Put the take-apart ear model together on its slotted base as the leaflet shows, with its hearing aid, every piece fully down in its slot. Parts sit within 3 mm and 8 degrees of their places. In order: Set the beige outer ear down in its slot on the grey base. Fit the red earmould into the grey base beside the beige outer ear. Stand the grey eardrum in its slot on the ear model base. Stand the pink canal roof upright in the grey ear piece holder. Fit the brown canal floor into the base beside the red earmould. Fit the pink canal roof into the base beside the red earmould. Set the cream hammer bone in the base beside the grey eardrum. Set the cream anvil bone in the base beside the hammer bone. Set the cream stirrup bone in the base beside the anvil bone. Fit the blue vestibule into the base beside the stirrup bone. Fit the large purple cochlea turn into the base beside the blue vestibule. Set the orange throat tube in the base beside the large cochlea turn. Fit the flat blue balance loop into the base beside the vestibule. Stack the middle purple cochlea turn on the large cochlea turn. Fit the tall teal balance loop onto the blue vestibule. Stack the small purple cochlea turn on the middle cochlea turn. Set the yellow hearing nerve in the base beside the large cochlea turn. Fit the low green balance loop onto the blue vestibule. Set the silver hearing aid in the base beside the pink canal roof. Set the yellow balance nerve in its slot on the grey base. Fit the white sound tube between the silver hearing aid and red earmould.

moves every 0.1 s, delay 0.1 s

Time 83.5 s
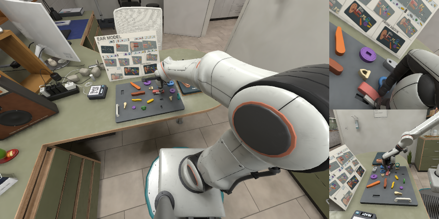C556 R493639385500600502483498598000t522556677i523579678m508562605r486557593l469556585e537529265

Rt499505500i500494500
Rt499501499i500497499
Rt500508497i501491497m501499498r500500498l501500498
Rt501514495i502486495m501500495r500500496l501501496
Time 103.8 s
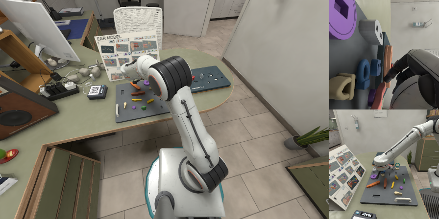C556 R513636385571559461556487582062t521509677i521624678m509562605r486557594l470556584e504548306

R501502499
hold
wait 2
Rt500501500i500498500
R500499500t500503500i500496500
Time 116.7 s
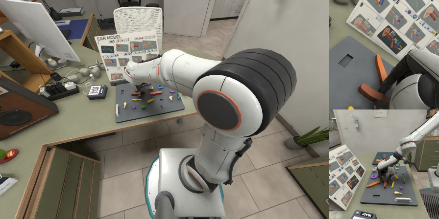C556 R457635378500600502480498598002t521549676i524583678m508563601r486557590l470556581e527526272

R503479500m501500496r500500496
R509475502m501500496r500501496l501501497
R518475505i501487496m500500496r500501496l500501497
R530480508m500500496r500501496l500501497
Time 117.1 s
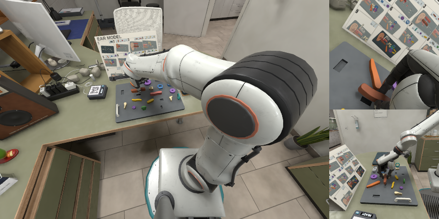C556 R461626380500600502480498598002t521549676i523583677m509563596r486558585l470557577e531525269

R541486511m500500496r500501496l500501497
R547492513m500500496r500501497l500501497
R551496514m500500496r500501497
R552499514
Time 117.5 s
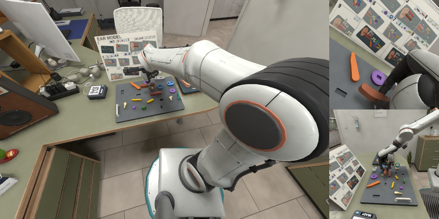C556 R482627388499600502479498598003t521549676i522583678m509563591r486559580l469559573e535529267

R553500514m500501498r499502499l500501499
R551499514501500499500
R552499514
R551500514501501499500
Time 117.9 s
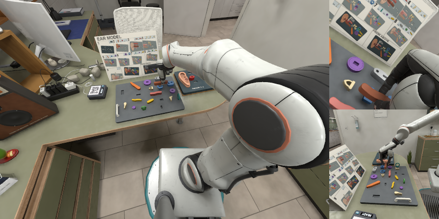C556 R504627395499600503479497598003t521549676i522583678m509564589r486560580l469560572e537529266

R552500514
R552500514
R552499514501500499500
R552499514
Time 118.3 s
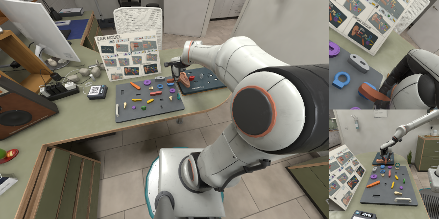C556 R524627400499600503480497598003t521549676i522583678m509564589r486560580l469560572e539529269

R551499514
R551500514
R551499514t500513496i502486495r500501499
R549500513501501499500
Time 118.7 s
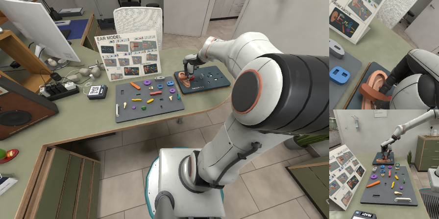C556 R549627407499600504480496598003t520549676i522583678m509564589r486561580l469560572e541530276

R543502512
R533507509
R522513505
R511515502
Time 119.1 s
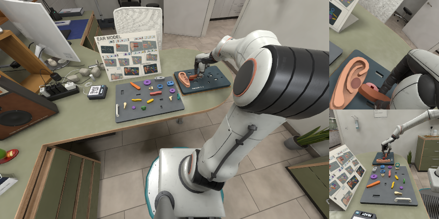C556 R562632411499600504480496598003t520549676i522583678m509564589r486561579l469560572e545532283

R504512500
R500507499
R500503499
hold
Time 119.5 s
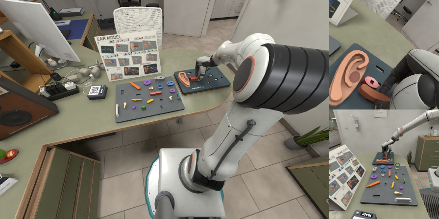C556 R562635411500600504480496598003t520549676i522583678m509564589r486561579l469560572e546533284

hold
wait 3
R499499499
hold
R499499499
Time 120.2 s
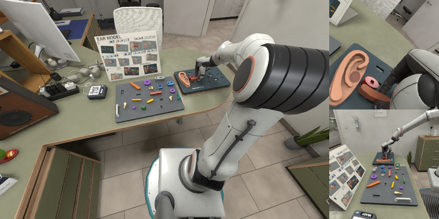C556 R562635411500600504480496598003t520549676i522583678m509564589r486561579l469560572e546533284

hold
hold
Rt502514496i502487496
R500500499499500501500
R500502499498501501500
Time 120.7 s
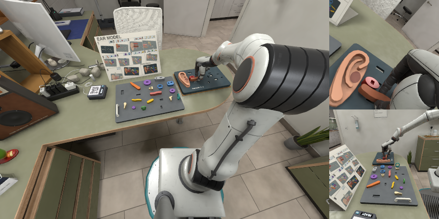C556 R562635411500600504480496598003t520549676i522583678m509564589r486561579l469560572e546533285

R500504500
R499504500
R500504499
R500504499500500500500
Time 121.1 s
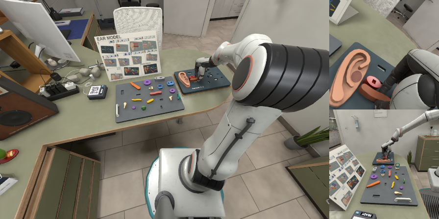C556 R562637411499600502481498598003t520549676i522583678m509564589r486561579l469560572e546533286

R500504499
R500504499
hold
hold
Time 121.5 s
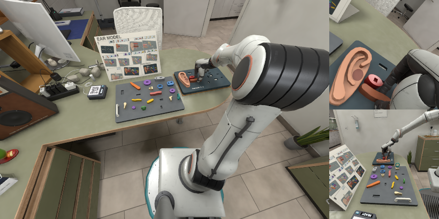C556 R562638411499600502481498598003t520549676i523583678m509564589r486561579l469560572e546533286

Rt502510497i502490497
R500499499t501503499i501497499
Rt500499500i500501500
Rt500499500
Rt500498500i499502500
Rt500498500i499502500
R500498499t500498500
R500494499t500499500
R500489499t500499500i500502500
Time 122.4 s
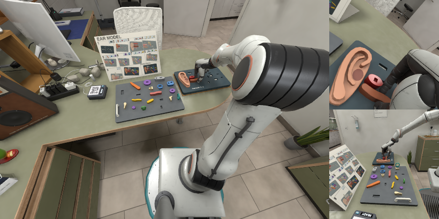C556 R562638411499600502481498598008t520545676i522586678m509564589r486561579l469560572e546533286

R500484499t501493500i500508500m500501504r500499502l500500503
R500482499t501491500i499510500m500498509r500497509l501497507
R495484497m500499506r500498506l502495507
R488489494499500501500m499498509r500499504l501497507
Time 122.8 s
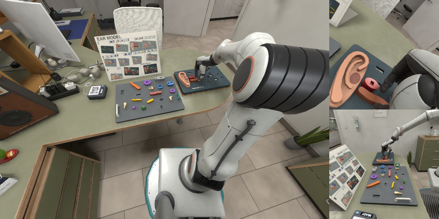C556 R561631410499600502481497598020t521538676i521596678m509563597r486558586l469557578e545532283

R477493490499500502500t500498500m499499507r500498505l500500504
R467497485499500502500m499499507l500501504
R457499481499499503500r500498504
R452499479500499503500m500501502r500500503
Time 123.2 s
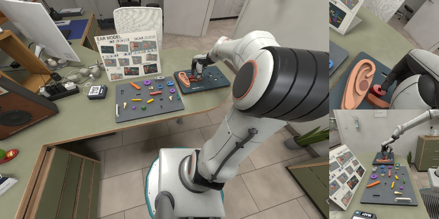C556 R549629406497600501482498598022t521536676i521597678m509561604r486556591l469556583e542531276

R450499479499500504500r500501502l501499501
R450499478499500504500r500501502
R450499478499499504500m500500501
R450499478499499504500
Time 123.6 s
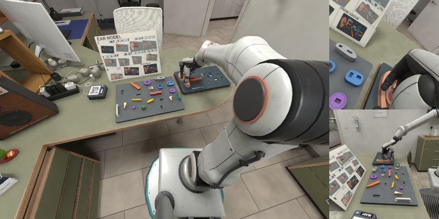C556 R528629397492600501481498598023t521536676i521597678m509562605r486557593l470555584e539529267

R451500479499500505500
R451500479499500505500
R450501479499499504500
R454502480499499504500
